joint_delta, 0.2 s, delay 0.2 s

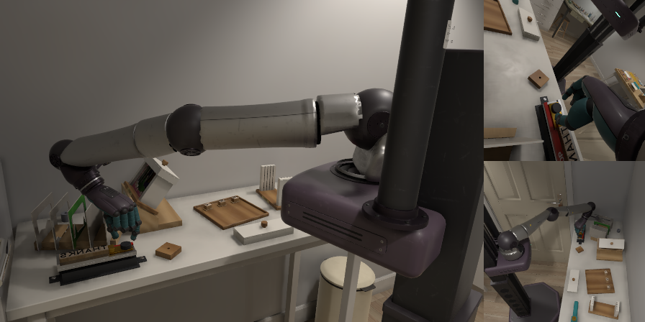R joints -39 96 -56 18 54 115 172, 535 279 83, -7 -4 -100, -85 -52 8, 20, tips 15 22 124, 15 71 125, 6 43 74, -10 40 66, -21 39 59. Torso joints 804. Base. Camera -237 653 533, 67 -68 -29, -70 -71 4

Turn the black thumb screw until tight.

R496499499511500497495501t500500500i500500500m500500500l500500500 B500500500
